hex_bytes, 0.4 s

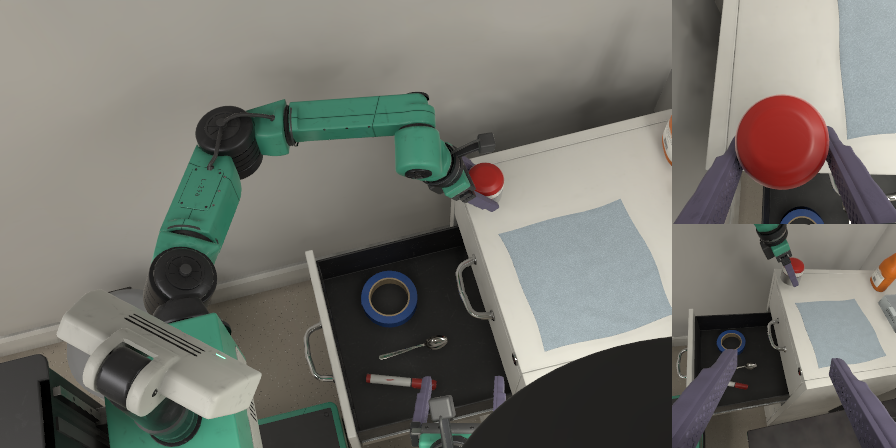R 55 1136 288, 12 64 76, 99 -13 -5, 80. L 121 1370 688, 48 86 16, 32 0 -95, 61. Camera 2185, -9 90 42, 100 9 0

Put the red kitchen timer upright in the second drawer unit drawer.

8017FB7FD8008008000007AA7EE7458008008005DE
